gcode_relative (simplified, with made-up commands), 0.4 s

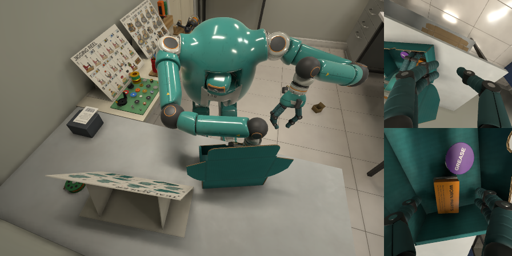R 477 66 827, 0 1 -100, -98 20 1, 105, tips 0 -62 146, 12 60 147, -12 61 147. L 381 214 956, 21 -13 -97, 2 99 -13, 34, tips 0 26 145, 12 -25 147, -12 -25 146. Base. Camera 894 -148 1580, -64 -1 -77, 4 100 -4

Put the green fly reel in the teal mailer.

T1 G91 G1 X-22.5 Y-34.5 Z73.3 A-0.1 B-0.7 C-5.5 S105.6
T2 G91 G1 X0.0 Y0.0 Z0.0 A0.0 B0.0 C0.0 S33.8
